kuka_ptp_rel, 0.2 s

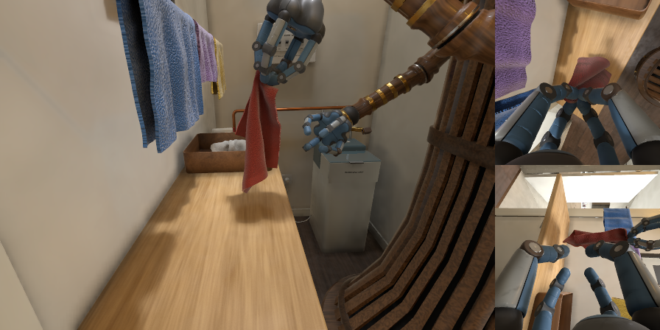R joints -15 -39 15 94 118 -58 -81, 341 -119 986, 62 78 -9, 59 -39 70, 46, tips 0 -33 179, 33 0 179, 0 33 179, -33 0 179. L joints 27 -9 -58 134 -23 -103 82, 498 42 1179, 47 2 -88, -40 -88 -24, 5, tips 0 13 176, 12 4 175, 1 -12 175, -10 -1 174. Torso joints 667. Base. Camera 534 632 1202, 3 -93 -36, -100 -2 -3

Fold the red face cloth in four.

R: PTP_REL {A1 2.57, A2 0.17, A3 -2.43, A4 0.71, A5 0.41, A6 3.31, A7 -0.14}
R: GRIP(45.8)
L: PTP_REL {A1 -0.25, A2 2.38, A3 -2.62, A4 -1.52, A5 -0.85, A6 -1.62, A7 5.53}
L: GRIP(0.0)
